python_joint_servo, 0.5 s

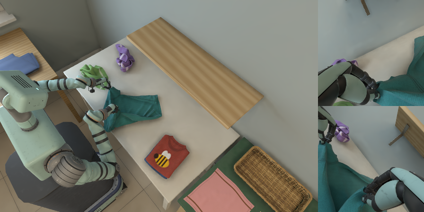R joints 30 10 -54 121 17 -112 85, 405 26 109, 30 2 -95, 94 18 30, 0, tips 15 36 103, 18 47 106, 7 43 104. L joints 11 47 -23 113 30 -53 76, 494 247 43, 29 -33 -90, -96 -17 -24, 0, tips 12 -34 105, 18 -44 105, 3 -42 105. Torso joints 253. Base. Camera 176 -643 1276, 34 39 -86, 76 -65 0
right.servo_j([0.517, 0.167, -0.936, 2.110, 0.289, -1.962, 1.489])
right.gripper.move(0.000)
right.move_thumb(0.015, 0.036, 0.103)
right.move_index(0.018, 0.047, 0.106)
right.move_middle(0.007, 0.043, 0.104)
left.servo_j([0.200, 0.816, -0.403, 1.971, 0.519, -0.918, 1.319])
left.gripper.move(0.000)
left.move_thumb(0.012, -0.034, 0.105)
left.move_index(0.018, -0.044, 0.105)
left.move_middle(0.003, -0.042, 0.105)
torso.move(0.253)
base.move(0.000, 0.000, 0.000)

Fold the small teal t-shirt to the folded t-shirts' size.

right.servo_j([0.632, 0.170, -1.021, 1.913, 0.332, -1.822, 1.431])
right.move_thumb(0.018, 0.067, 0.084)
right.move_index(0.016, 0.022, 0.092)
right.move_middle(0.004, 0.032, 0.098)
left.servo_j([0.200, 0.817, -0.402, 1.972, 0.520, -0.918, 1.319])
left.move_thumb(0.018, -0.070, 0.082)
left.move_index(0.015, -0.021, 0.092)
left.move_middle(0.004, -0.030, 0.097)
